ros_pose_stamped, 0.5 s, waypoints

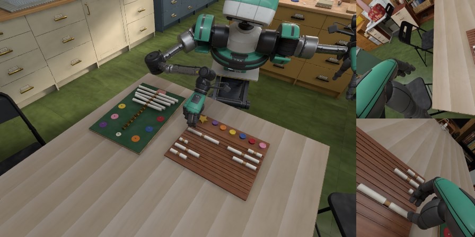R 545 -141 77, 4 0 -100, 96 -29 4, 17, tips 15 31 125, 24 63 126, 6 63 126, -10 41 66, -21 39 60. L 454 367 318, 0 0 -100, -98 -18 0, 96, tips 15 12 123, 21 -106 124, 4 -106 125, -13 -107 122, -28 -104 102. Base. Camera 1214 -52 760, -69 -17 -70, -26 97 2
right_pose: {position: {x: 0.5445, y: -0.1411, z: 0.0767}, orientation: {x: 0.804, y: 0.595, z: 0.015, w: 0.011}}
right_gripper: {position: 0.0168}
right_thumb: {thumb_x: 0.0149, thumb_y: 0.0312, thumb_z: 0.1245}
right_index: {index_x: 0.0240, index_y: 0.0629, index_z: 0.1256}
right_middle: {middle_x: 0.0060, middle_y: 0.0632, middle_z: 0.1256}
right_ring: {ring_x: -0.0097, ring_y: 0.0407, ring_z: 0.0664}
right_little: {little_x: -0.0210, little_y: 0.0393, little_z: 0.0597}
left_pose: {position: {x: 0.4543, y: 0.3667, z: 0.3175}, orientation: {x: 0.770, y: -0.638, z: 0.001, w: 0.000}}
left_gripper: {position: 0.0960}
left_thumb: {thumb_x: 0.0151, thumb_y: 0.0120, thumb_z: 0.1231}
left_index: {index_x: 0.0211, index_y: -0.1057, index_z: 0.1242}
left_middle: {middle_x: 0.0040, middle_y: -0.1062, middle_z: 0.1253}
left_ring: {ring_x: -0.0125, ring_y: -0.1069, ring_z: 0.1215}
left_little: {little_x: -0.0281, little_y: -0.1044, little_z: 0.1022}
base: {forward: 0.0000, left: 0.0000, turn_left: 0.000}

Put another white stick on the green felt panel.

right_pose: {position: {x: 0.5512, y: -0.1225, z: 0.0623}, orientation: {x: 0.804, y: 0.593, z: 0.029, w: 0.031}}
right_thumb: {thumb_x: 0.0148, thumb_y: 0.0312, thumb_z: 0.1245}
right_index: {index_x: 0.0242, index_y: 0.0627, index_z: 0.1256}
right_ring: {ring_x: -0.0097, ring_y: 0.0407, ring_z: 0.0665}
right_little: {little_x: -0.0216, little_y: 0.0394, little_z: 0.0592}
left_pose: {position: {x: 0.4540, y: 0.3664, z: 0.3178}, orientation: {x: 0.770, y: -0.638, z: 0.001, w: 0.000}}
